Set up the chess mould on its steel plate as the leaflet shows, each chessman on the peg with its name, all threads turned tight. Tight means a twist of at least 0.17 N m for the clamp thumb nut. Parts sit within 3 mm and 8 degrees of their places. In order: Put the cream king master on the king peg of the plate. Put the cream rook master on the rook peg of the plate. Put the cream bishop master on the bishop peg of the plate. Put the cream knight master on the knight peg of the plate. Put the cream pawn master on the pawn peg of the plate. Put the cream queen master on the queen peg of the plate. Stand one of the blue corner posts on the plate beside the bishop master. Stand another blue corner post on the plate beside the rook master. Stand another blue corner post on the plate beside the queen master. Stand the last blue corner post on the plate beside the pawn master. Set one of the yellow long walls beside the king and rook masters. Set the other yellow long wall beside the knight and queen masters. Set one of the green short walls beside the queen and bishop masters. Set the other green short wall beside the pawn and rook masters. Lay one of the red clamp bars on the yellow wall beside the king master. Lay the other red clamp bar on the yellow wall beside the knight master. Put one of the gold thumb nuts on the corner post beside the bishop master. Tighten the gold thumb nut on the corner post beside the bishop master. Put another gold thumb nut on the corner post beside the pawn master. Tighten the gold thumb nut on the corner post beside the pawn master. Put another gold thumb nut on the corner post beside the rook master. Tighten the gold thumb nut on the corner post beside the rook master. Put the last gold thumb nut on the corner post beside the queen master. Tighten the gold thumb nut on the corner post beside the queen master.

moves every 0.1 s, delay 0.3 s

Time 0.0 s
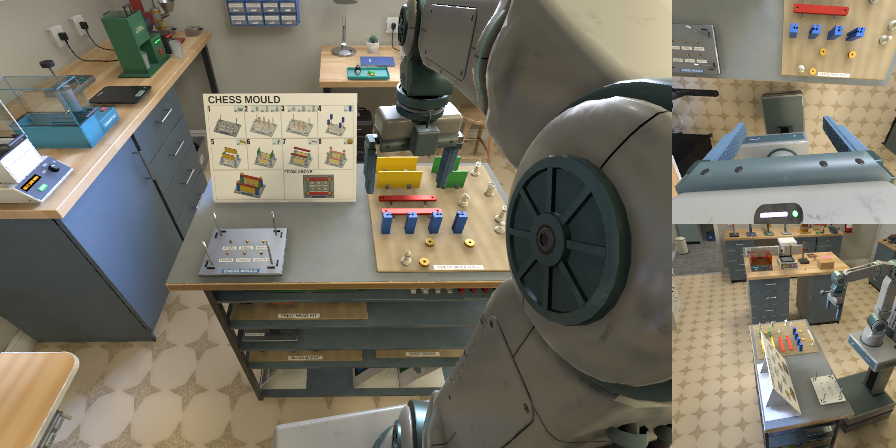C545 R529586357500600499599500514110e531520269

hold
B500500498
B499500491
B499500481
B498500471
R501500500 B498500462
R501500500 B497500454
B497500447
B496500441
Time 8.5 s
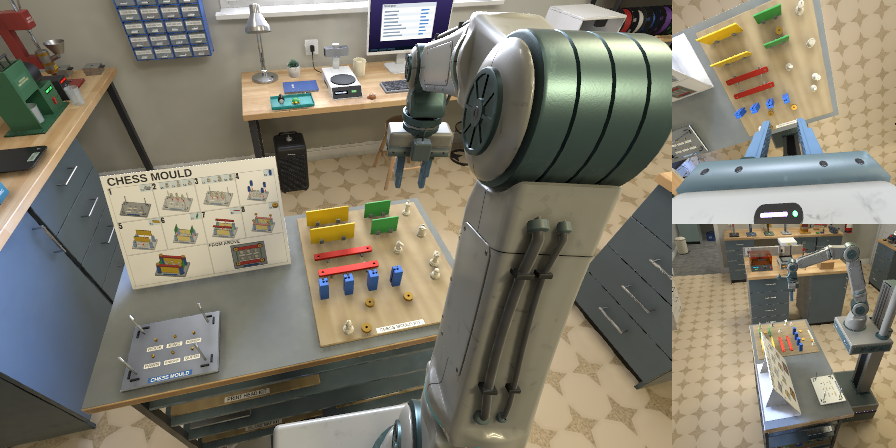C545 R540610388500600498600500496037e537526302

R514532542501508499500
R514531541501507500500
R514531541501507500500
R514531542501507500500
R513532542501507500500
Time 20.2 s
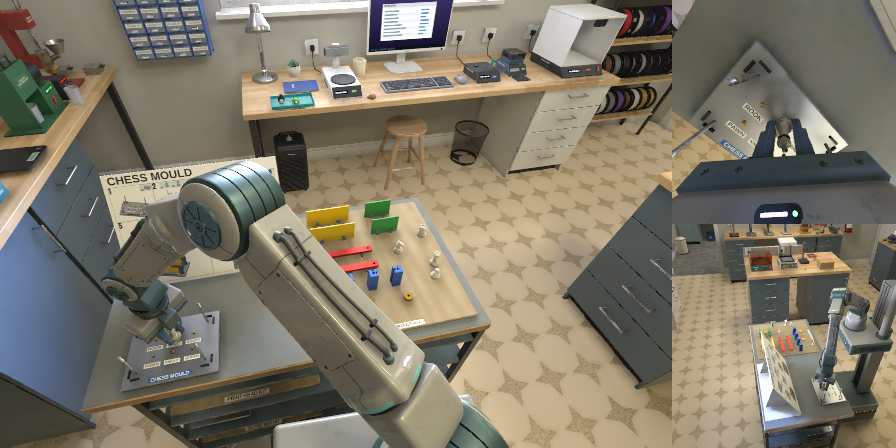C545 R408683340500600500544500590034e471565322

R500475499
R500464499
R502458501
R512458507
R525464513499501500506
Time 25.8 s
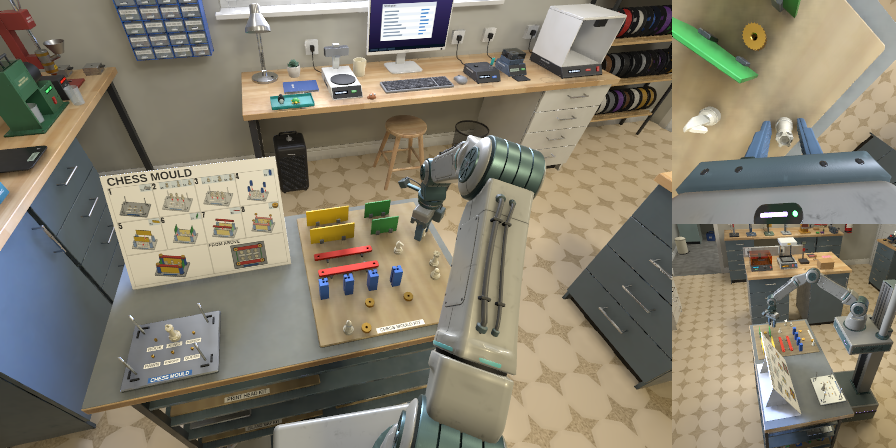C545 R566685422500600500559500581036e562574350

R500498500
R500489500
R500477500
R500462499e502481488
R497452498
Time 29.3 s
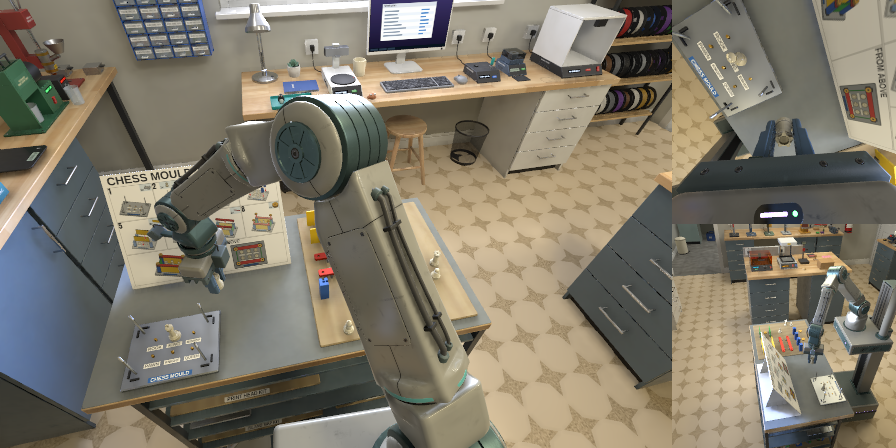C545 R432656355501600500511500599023e499546325

R452505476500494500500
R455512477500495500500
R466523482500496500500
R477533488500497501500
R488538495
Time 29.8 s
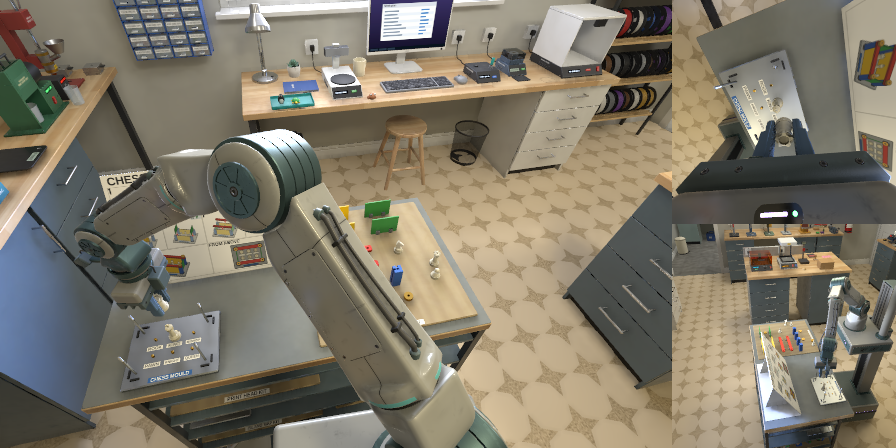C545 R406657342501600500501500600023e482555322

R496537499
R500529500
R501520500
R501510500
hold
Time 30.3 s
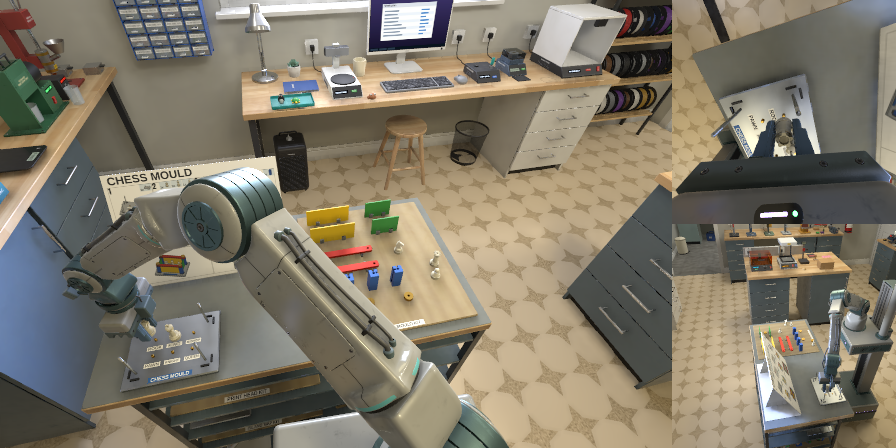C545 R397675338501600499497501600023e470568322

hold
R500503500
R500507500501500499500
R500508500
R500506500
R500505500
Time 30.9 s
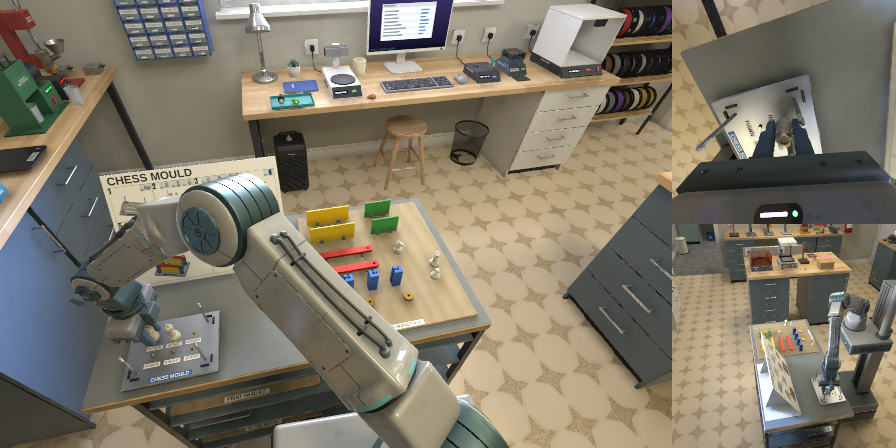C545 R397679338500600500497500600023e468571323

R500506500
hold
hold
R500502500
R500501500500500500510
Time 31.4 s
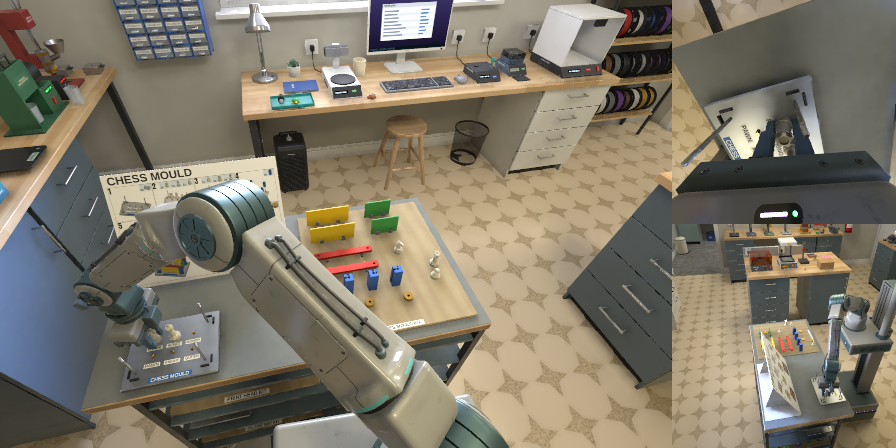C545 R397683338501600500497500600023e467573323

R500500500500500500508
R500498500
R501487500
R502475500
R508465500
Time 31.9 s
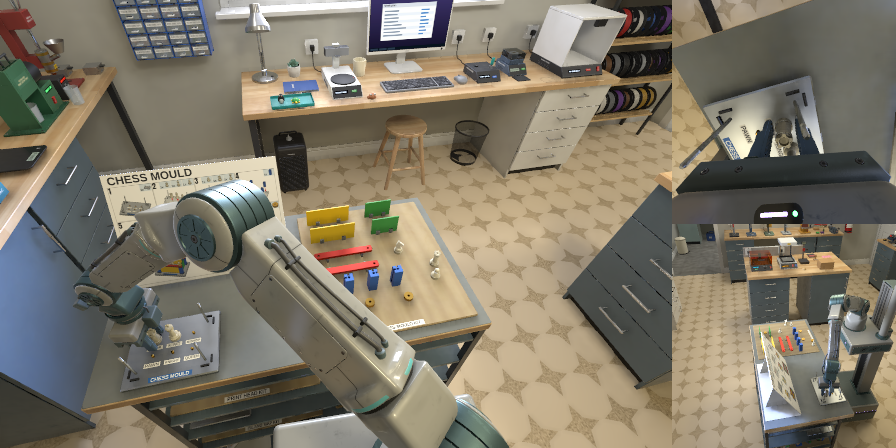C545 R397683338502600500497500600031e467573323

R517463500499500500506
R534474502
R549488504500500500500
R556496504e537471504
R556498503
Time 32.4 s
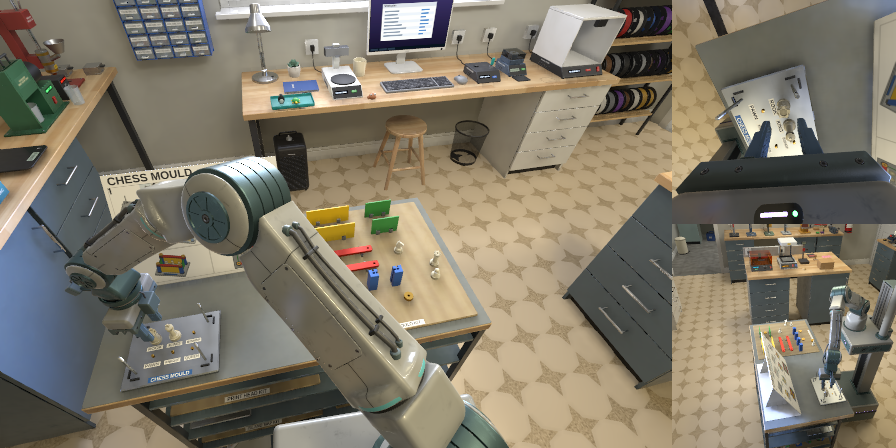C545 R403668338501600500497500600037e473563322

R556498504
R556497503
R557497503
R557498504
R556498504500500500500
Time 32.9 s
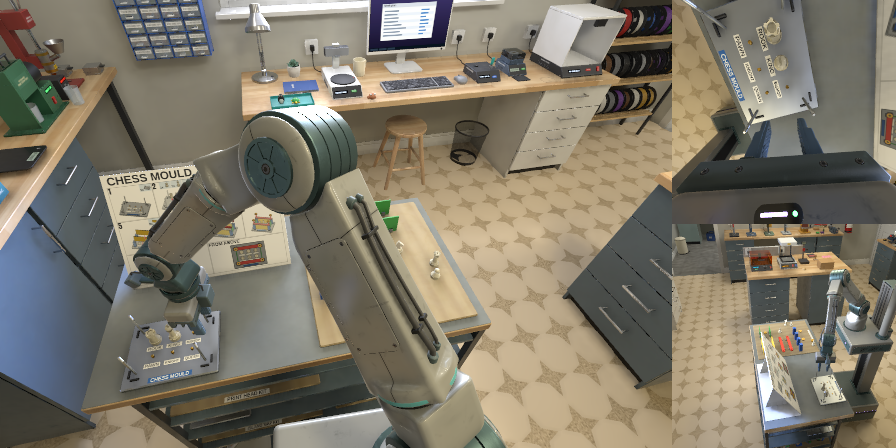C545 R432666340501600500497500600037e492548322

R556498504
R557497503
R557497503
R556498504
R556498504499500500500
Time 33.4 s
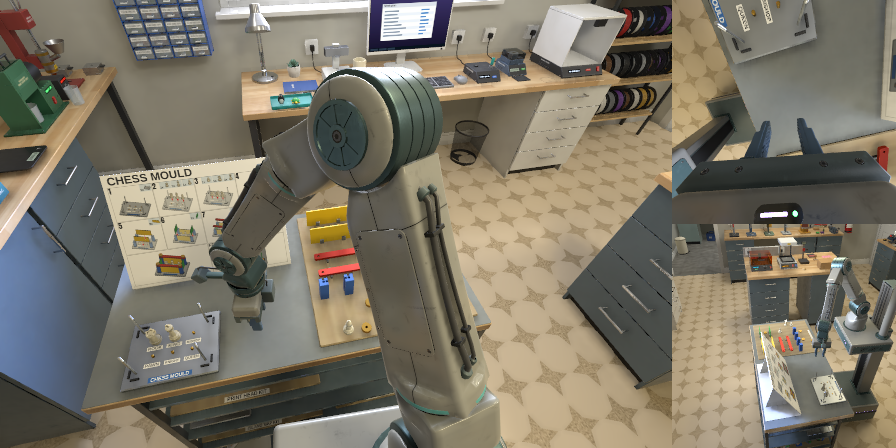C545 R462665341500600501497499600037e509537318

R556498504
R556498503500500500500
R552500503
R544504503
R527511502
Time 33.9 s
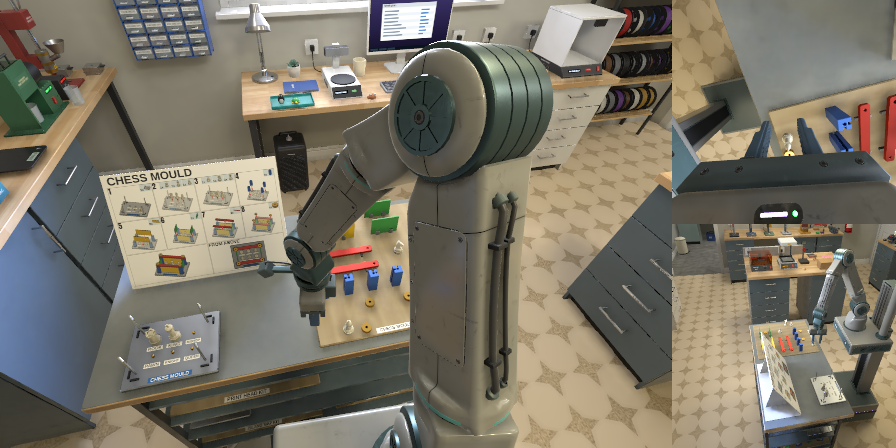C545 R492664343500600500497500600037e526531312

R511515501
R502511500
hold
hold
hold
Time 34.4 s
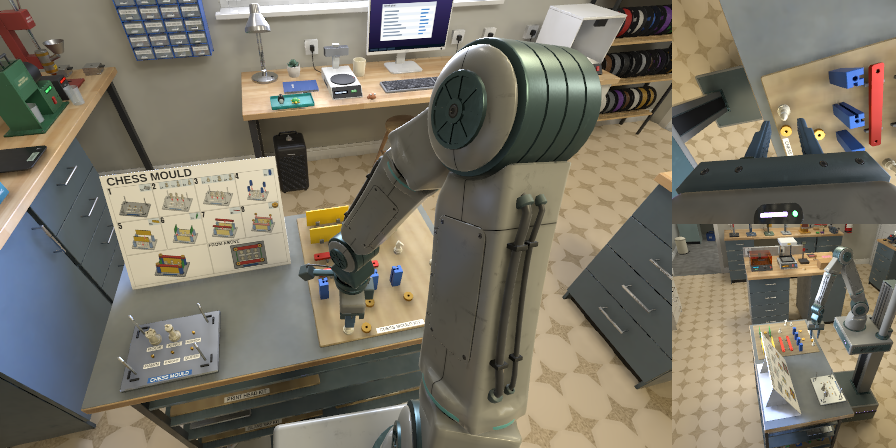C545 R508668344500600500497500600037e534531313

R500511500
R501522499
R501530500
R500530500
R500524500
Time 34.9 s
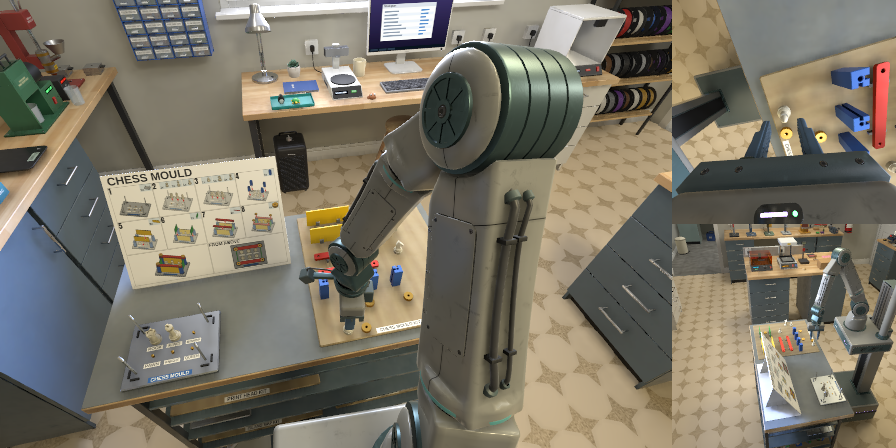C545 R508672344500600500497500600037e533532315

R500516500
R501508500
R501502500500500499500
hold
hold
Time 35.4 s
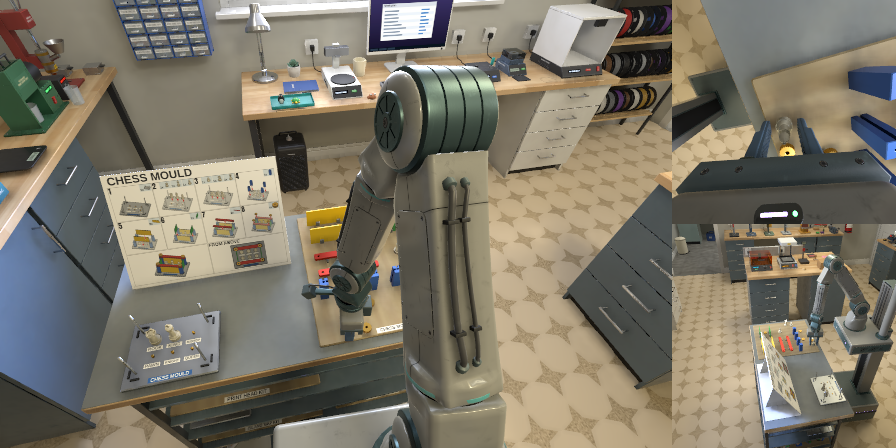C545 R508684344500600500497500600037e525540326

R500500500500500500463
hold
hold
hold
R500498500
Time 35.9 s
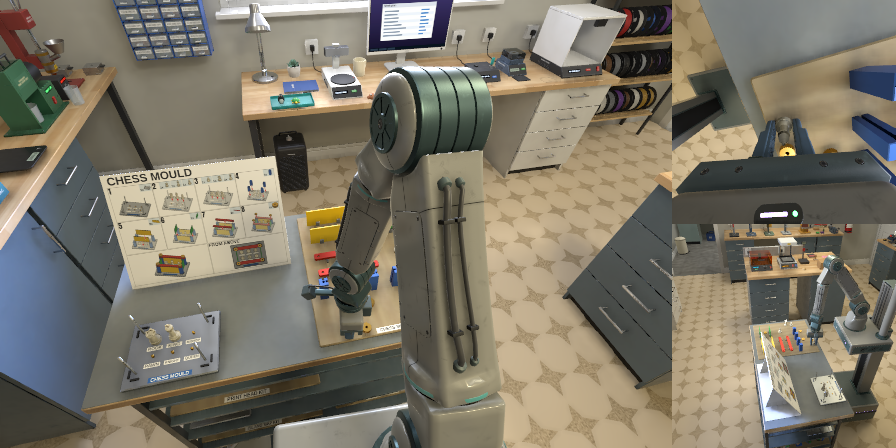C545 R509684344500600500497500600024e523540327

R500489500
R500478500
R500465499
R499454499
R495449499
R488451499
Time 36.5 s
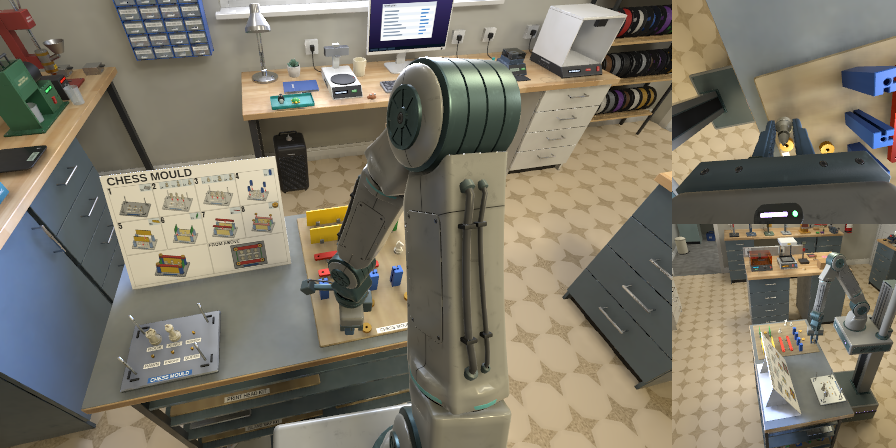C545 R508678344501600500497500600024e527537323

R473461499
R459473500
R450486500
R447495499
R447500498
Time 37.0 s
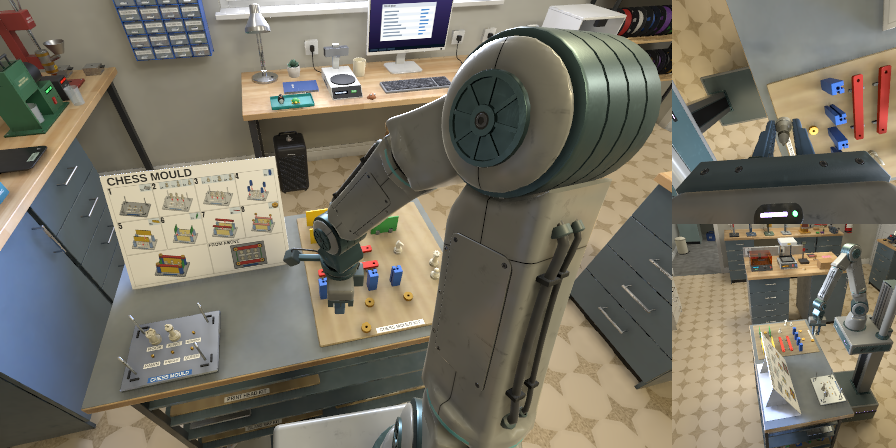C545 R498653344501600500497500600024e532526301

R447500499
R446500499e479512523
R446500499
R447500499
R447500498
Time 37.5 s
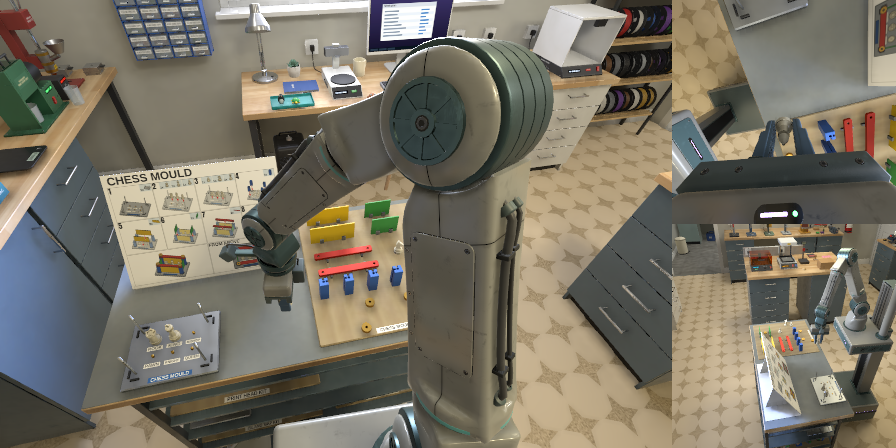C545 R469652343501600500497500600024e522530310

R447500498
R447500499
R447501499
R448504499
R454513499
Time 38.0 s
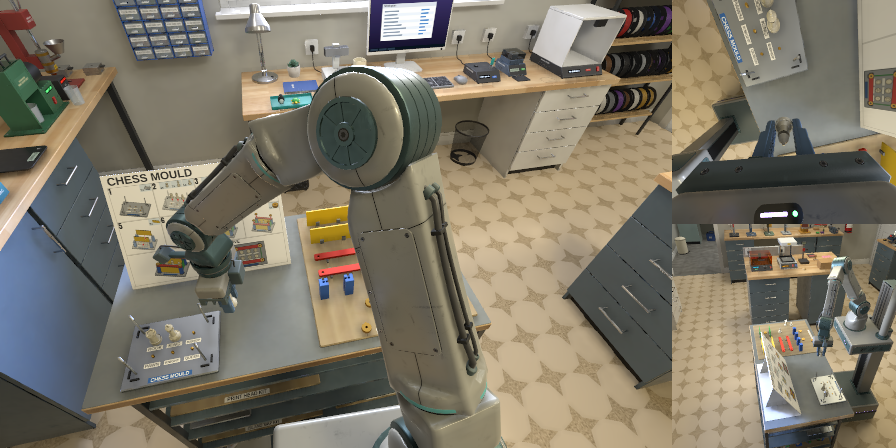C545 R441652342501600500497500600024e506539319

R463524499
R476533500
R487538500
R496539500
R499536500
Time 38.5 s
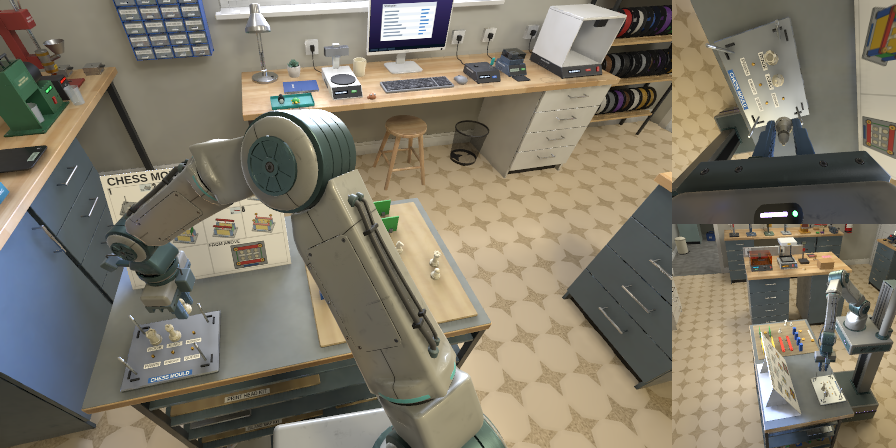C545 R420659342501600500497500600024e491550324

R501528500
R501519500
R501509500
R500503500500499500500
hold
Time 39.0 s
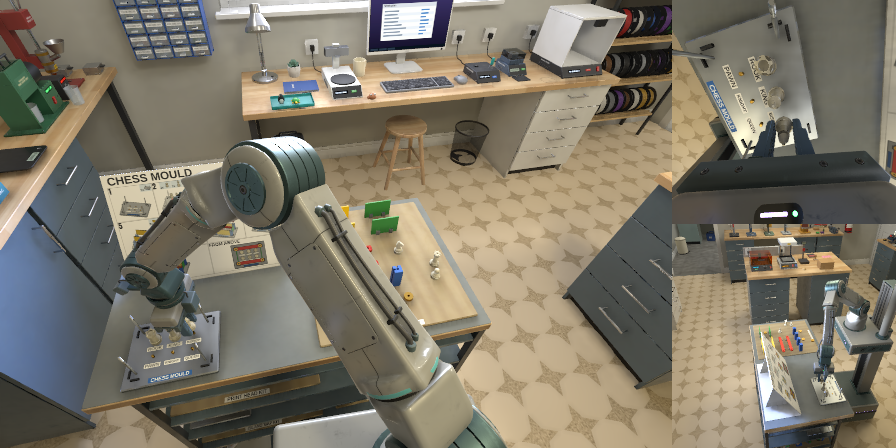C545 R418677342501600500497500600024e483560328

hold
R501503499
R502507499499500500500
R501508499
R500506500
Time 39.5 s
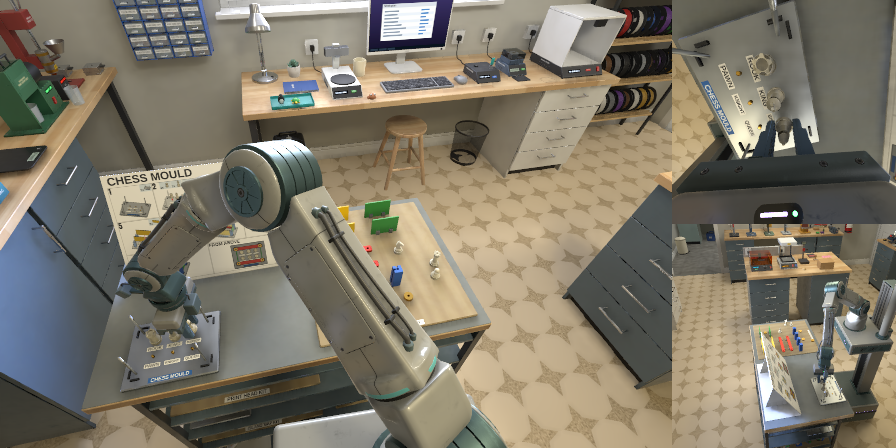C545 R418679342501600500496500600024e482562329

R500506500
R501506500
R501504500
hold
hold
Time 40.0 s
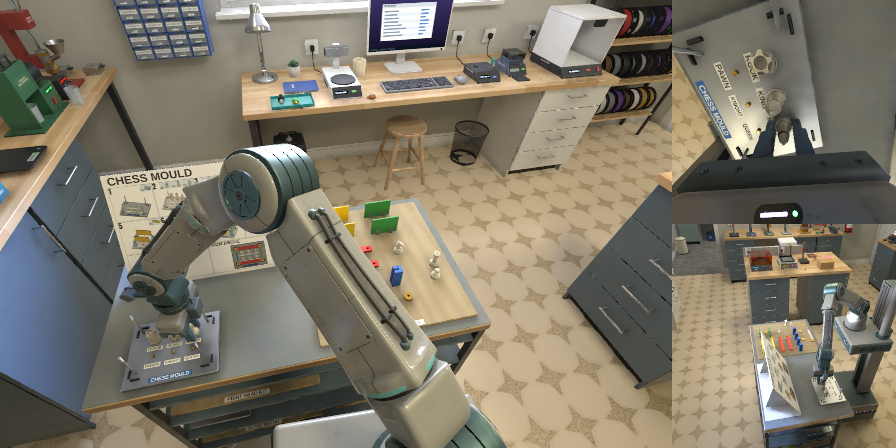C545 R418683342501600499496501600024e481564330

R500501500
R500500500500500500510
R500500500500500500507
hold
hold
R501497500
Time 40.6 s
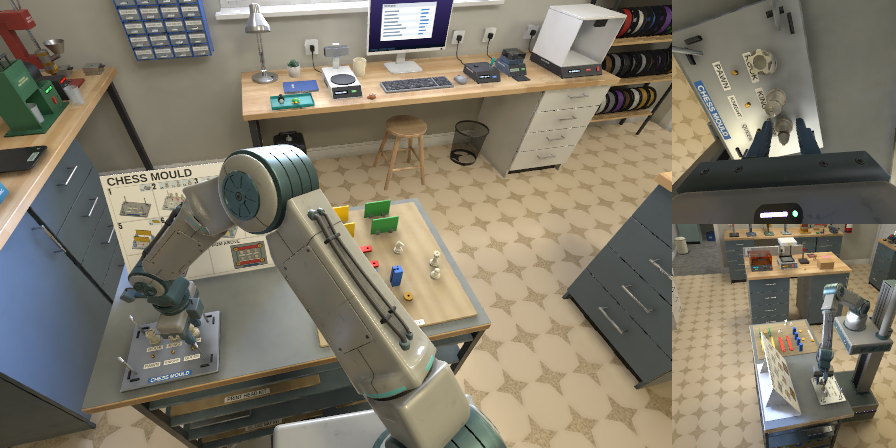C545 R418683342501600499496501600034e481564330

R501488500
R500476500
R500464500
R501455500
R507451503500504500500e522475491
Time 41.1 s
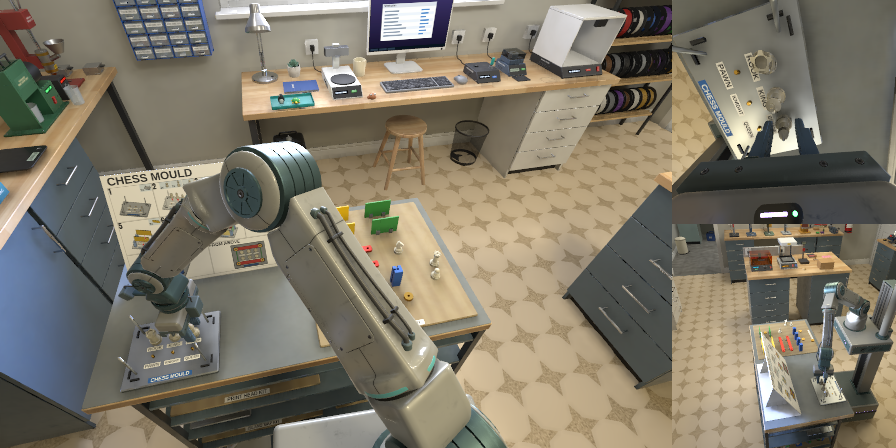C545 R418678342501600499496501600031e483561329

R514452506500510500500e525474490
R527463514500519500500
R539476520500528500493
R547489523500533500500
R548496524500535500500
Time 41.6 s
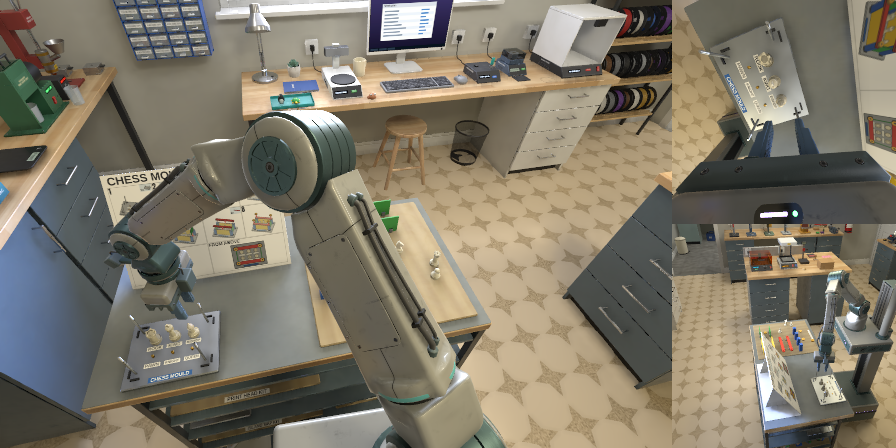C545 R424654345500600500511500599031e494547323

R549499525500536499500
R549500525500536499500
R550500525500535500500
R550500524500535500500
R549500524500535500500
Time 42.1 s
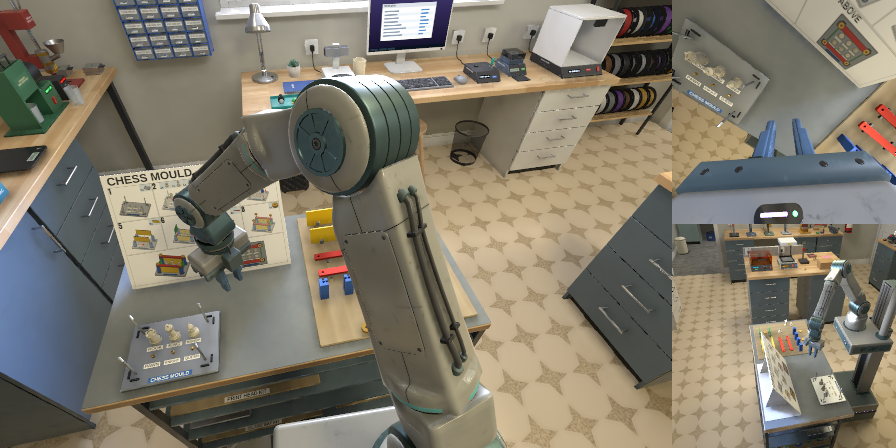C545 R450651358501600500569500572024e507538319

R549500525500535500500
R549500525500535500500
R549499525500536500500
R549499525500536499500
R550500525500535499500
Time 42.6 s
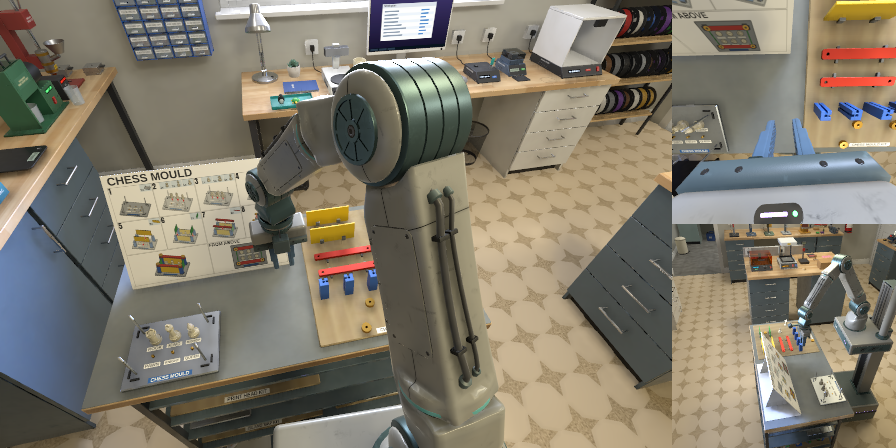C545 R476652371500600499599500514024e516535317

R550500524500535500500
R550500524500535500500
R549500524501535500500
R549500525501535500500e513506511
R549500525500535500500e513507513
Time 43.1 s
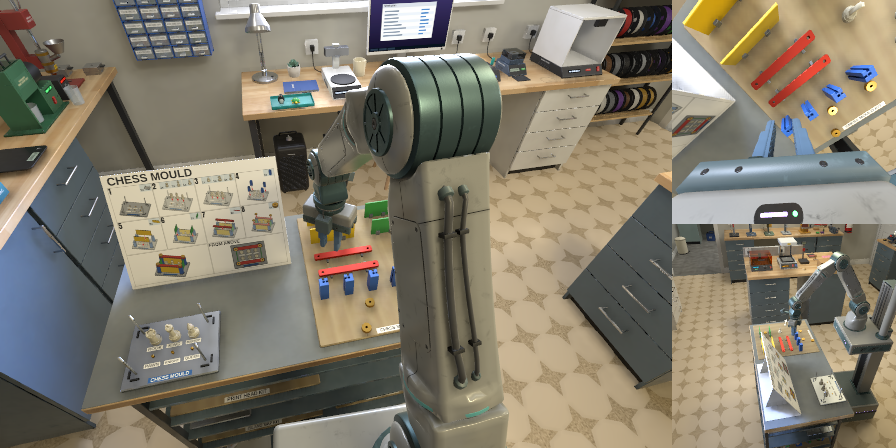C545 R503651384500600499587499450024e522536320

R550500525500535500500e512509514
R549500524500535499500
R548502524500535499500
R544511522501532500500
R538521519501527500500
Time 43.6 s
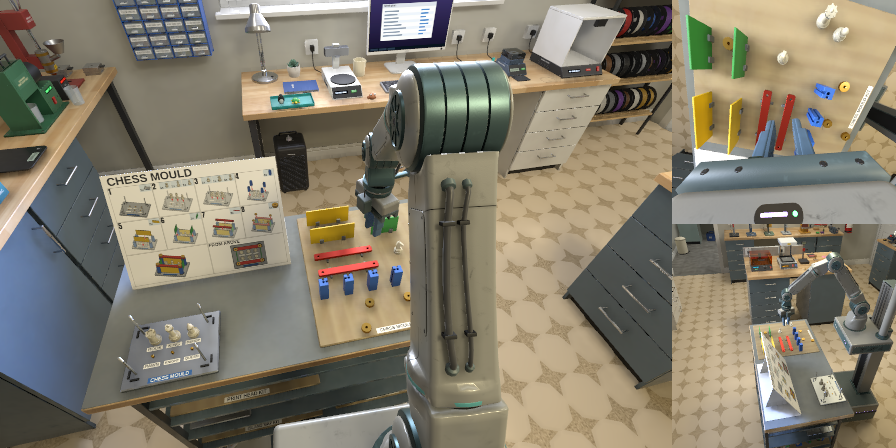C545 R527651396500600499543500410024e528539325

R527530513500518500500
R514535508500510500500
R505530503
R501521500501501500500
R500510499
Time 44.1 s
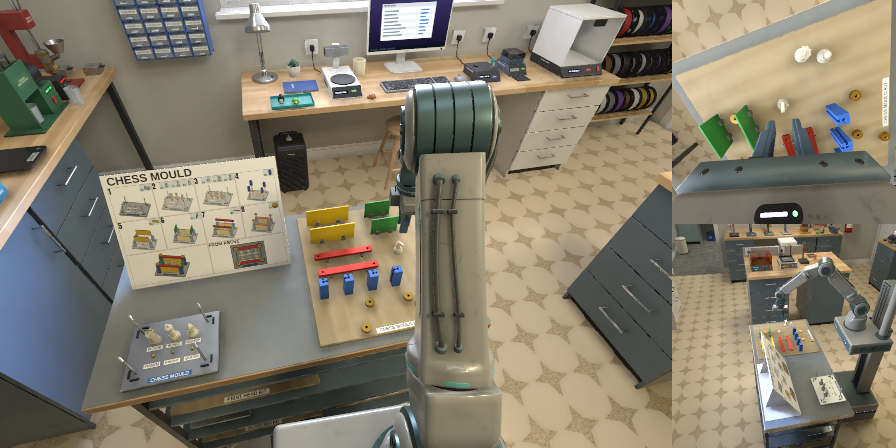C545 R546662405500600499497499400024e532548336

hold
hold
hold
R500500500
R500502500
R498508499
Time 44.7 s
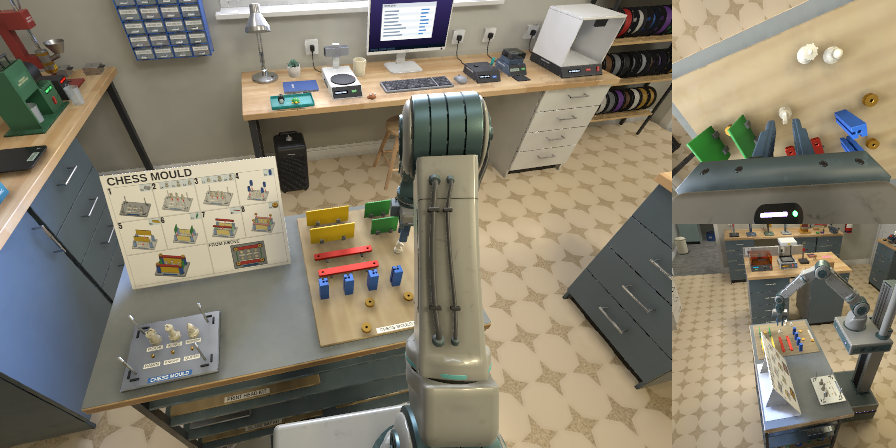C545 R547669405500600500495500400024e533552340

R496515498499500500500
R497519499
R499520500
R500517500
R500512500
R500506500
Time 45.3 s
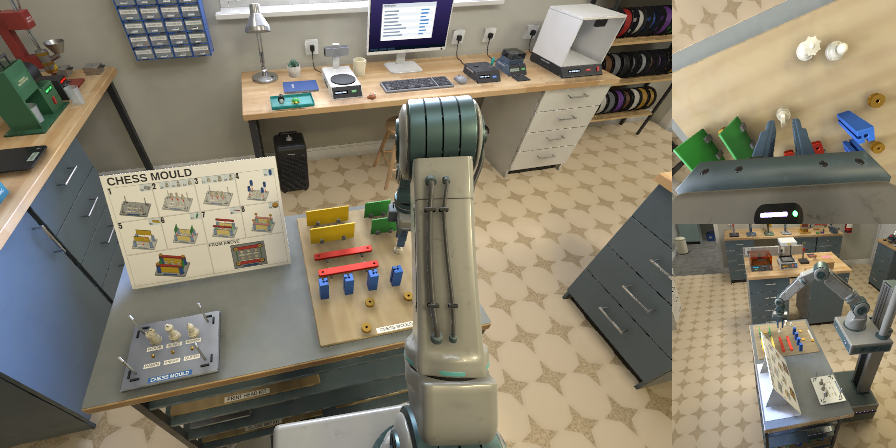C545 R546675405500600499495499400024e533555343

hold
hold
hold
R500500500500500500476
hold
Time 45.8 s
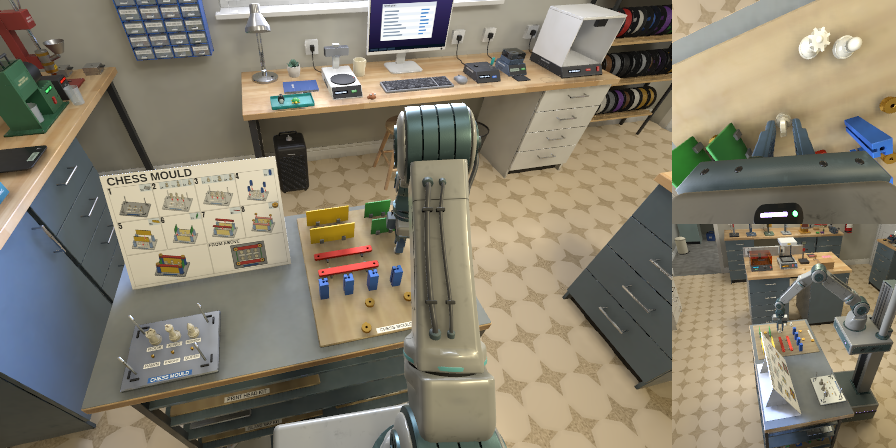C545 R546680405500600499495499400024e533558345

hold
hold
R500494500
R500483500
R498470498500498500500
R493458495500495500500
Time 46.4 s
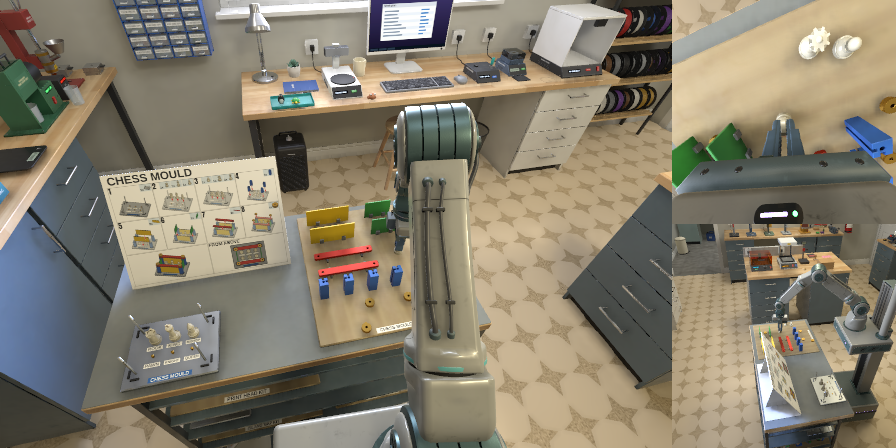C545 R546680405500600499495499400007e533558345

R482457490500488500500
R468467482500478500500
R458481477500470500500
R454492475499467499500
R453499474499466500500
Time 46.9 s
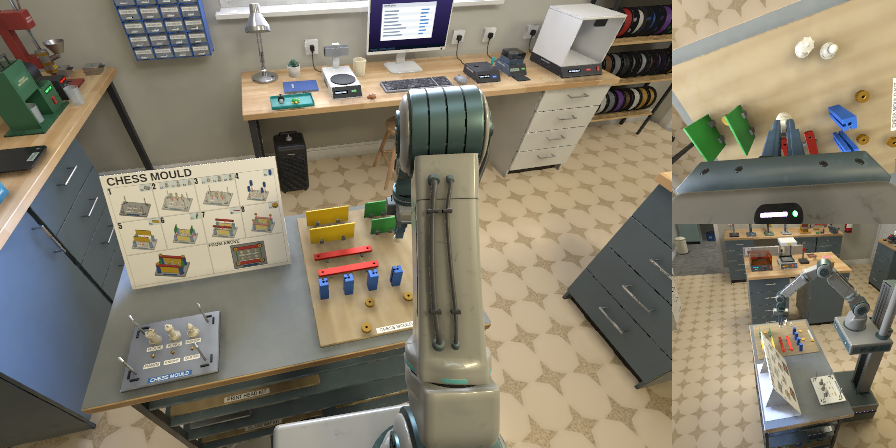C545 R540662402500600500508500400007e530546334

R452501473499465500500e493490486
R452500473500465500500
R452499473500466500500
R451500474500466500500
R452501474499466500500
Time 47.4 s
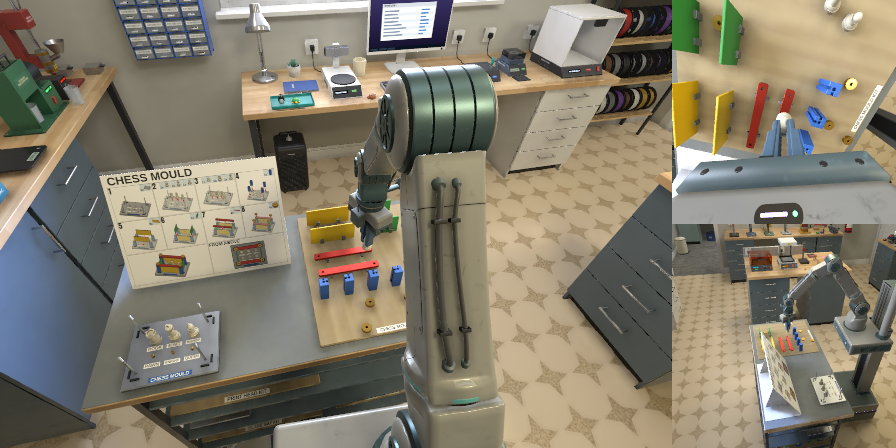C545 R518659390500600499560499420007e525540326

R452500473499466501500
R452499473500465501500
R452500473500465500500
R452500474500466500500
R452500474499466500500
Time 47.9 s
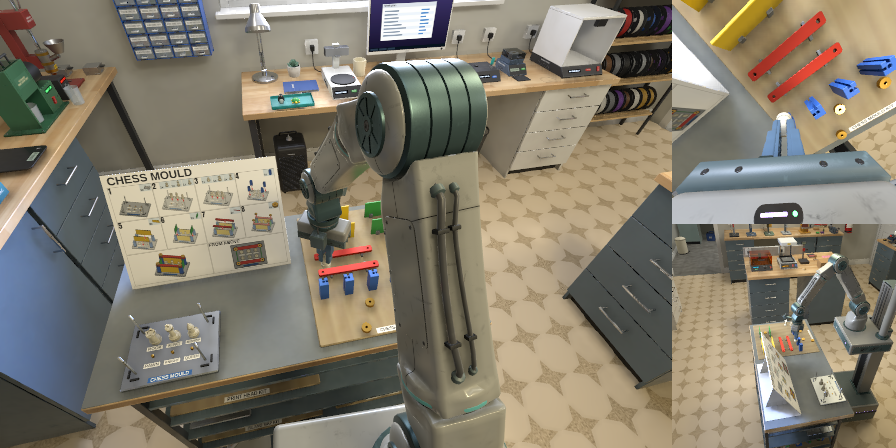C545 R490659374500600499598500479007e518536320

R452500473500466500500
R452500473500466500500
R452500473500466500500
R452500473499466501500
R452500474499465501500
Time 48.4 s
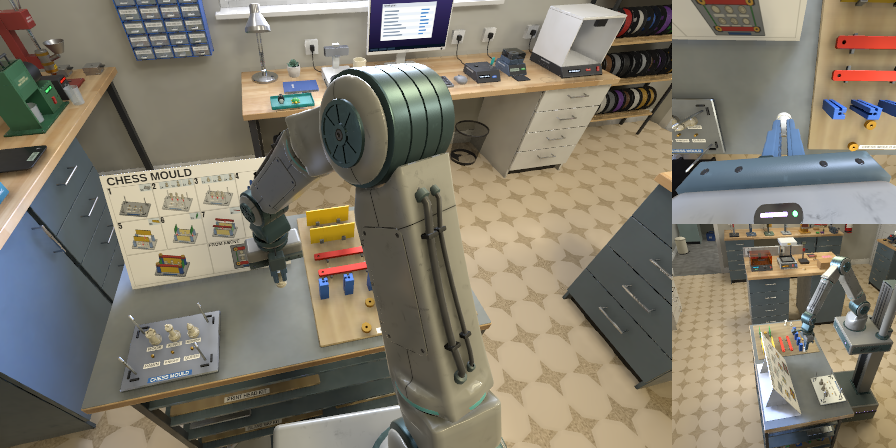C545 R466659361501600500593499536007e511537319

R453501473500465500500
R452500473500466500500e479513507
R452500473500466500500
R452500474500466500500
R454504474500467501500
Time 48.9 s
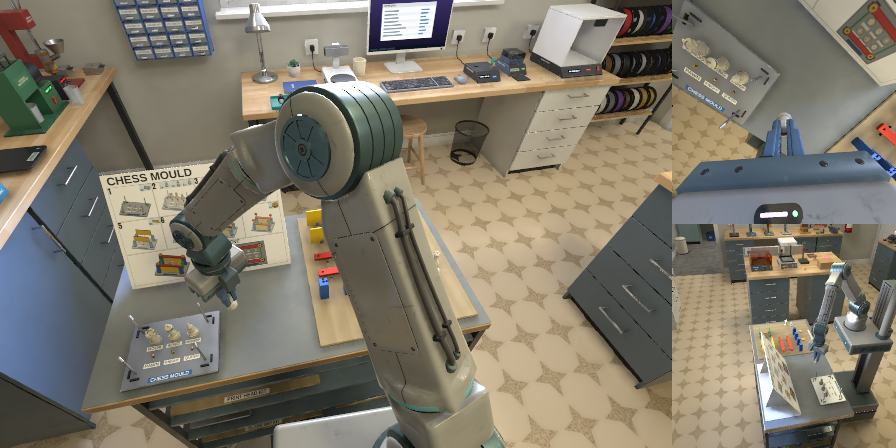C545 R438659345501600499547500588007e498543321

R457510475500469501500
R466520481500475500500
R480529489500485500500
R491530495500493501500
R498524499
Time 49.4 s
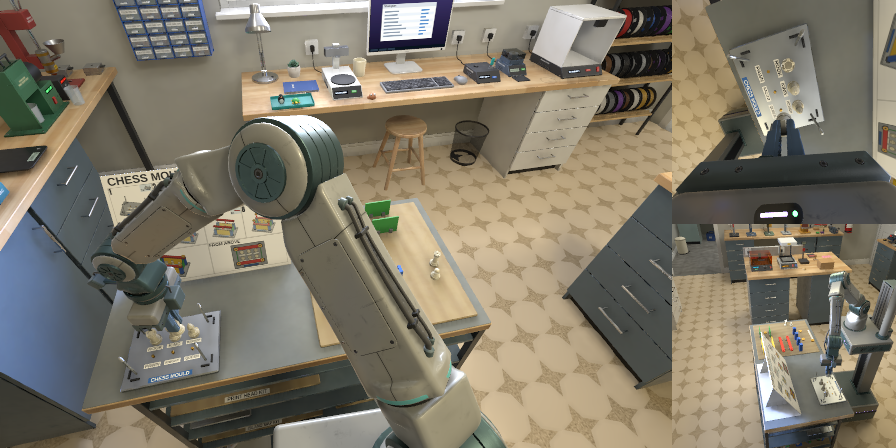C545 R413662332501600500488501599007e483555324

R500515500
hold
hold
hold
hold
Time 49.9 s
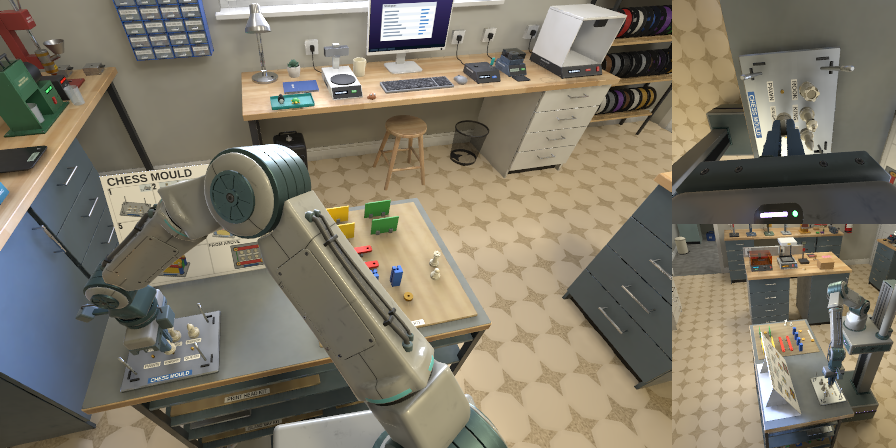C545 R410674330501600500478501598007e479561325

R501504501
R501507501500501500500
R501508501
R500507500
R500507500
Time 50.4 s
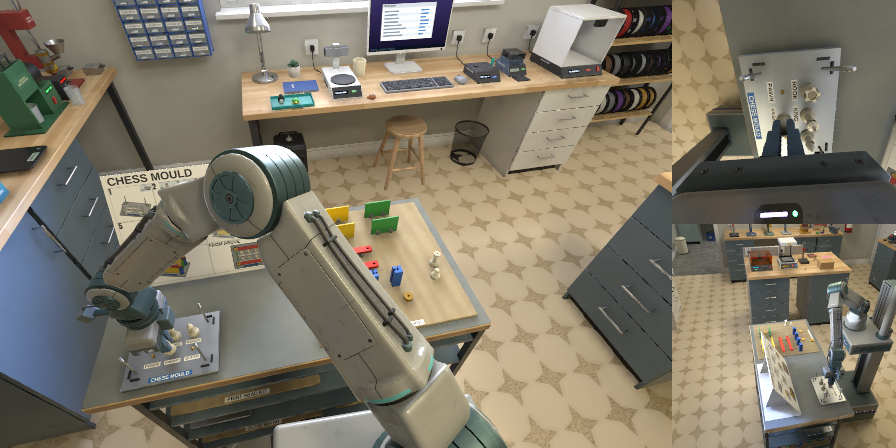C545 R410675330501600500479501598007e478562326

R501507500
hold
hold
hold
R500500500500500499510
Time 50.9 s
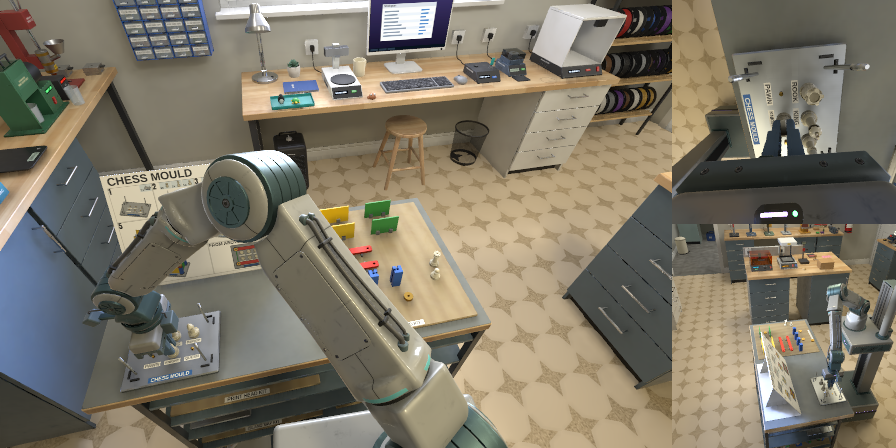C545 R410679330501600500479501598007e477563326

hold
R500500500500500500500
R501499500
R501497500
R500487500
R501475500
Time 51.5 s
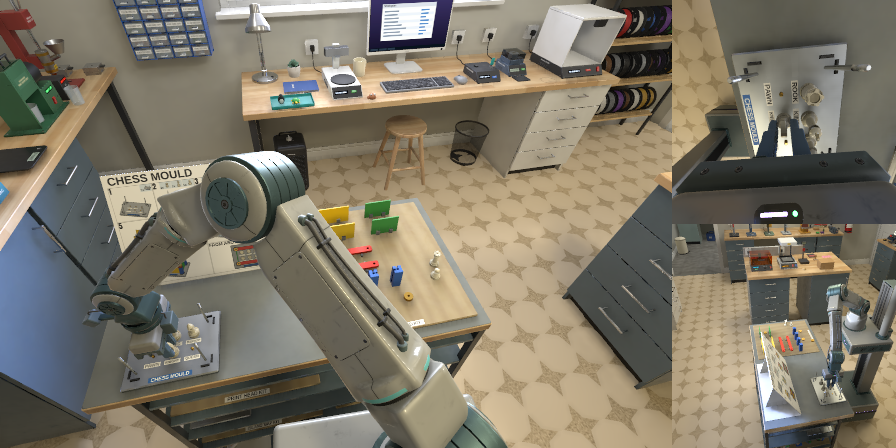C545 R410679330501600500479501598017e477564326

R507463502500502500500
R515458505500504500520
R530468510500506500500
R545483515500509500500e536476500
R552494518499512500500
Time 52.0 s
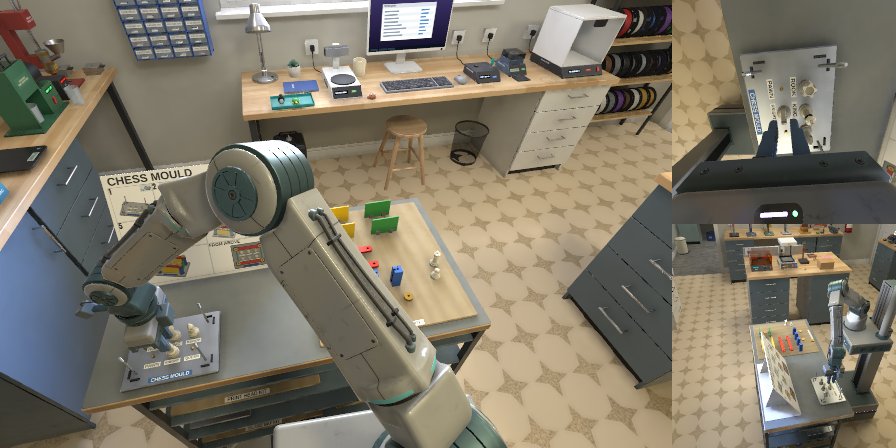C545 R412667331501600500481500598022e484554323

R553498518499512500500
R552500518500512500500
R552500517500512500500
R553500518500511499500
R553500518500511499500
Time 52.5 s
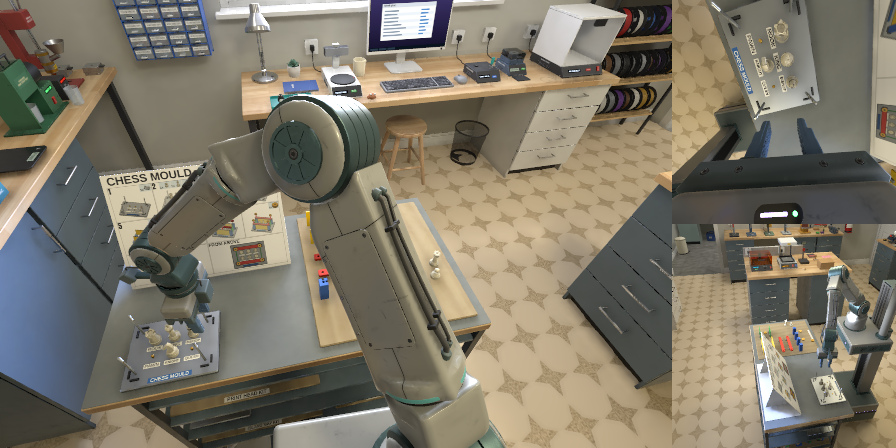C545 R433660338500600499497501600037e499544323

R553500518500512500500
R553499518500512500500
R553499518500512500500
R553500518500511499500
R553500518500511499500
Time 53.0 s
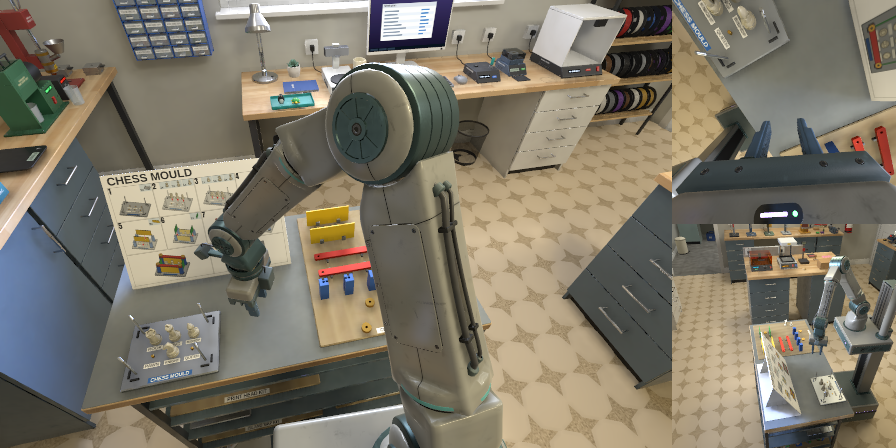C545 R462660348500600500519500598037e515537320

R553500518500512500500
R553500518500512500500
R553500517500511500500
R553500518500512500500
R553500518500512499500e525501500
